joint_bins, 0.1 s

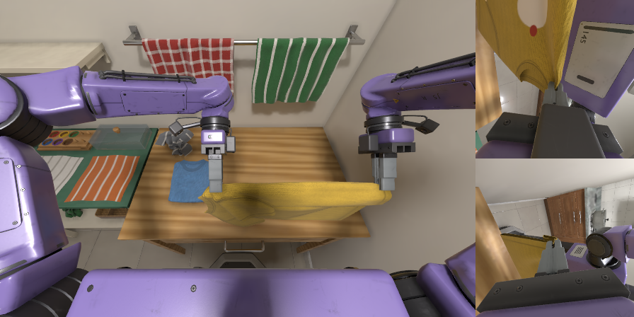R joints 161 14 -7 109 33 -134 -43, 295 -339 1162, -82 -1 -57, -57 -1 82, 3. L joints 123 24 63 102 31 -122 16, 290 49 1162, -82 -2 -57, -57 -1 82, 4. Torso joints 802. Base. Head 0 54. Camera 123 0 1507, 58 0 -81, 0 -100 0

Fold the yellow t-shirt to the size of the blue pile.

128 128 128 128 128 128 128 8 128 128 128 128 128 128 128 9 128 128 128 128 128 128
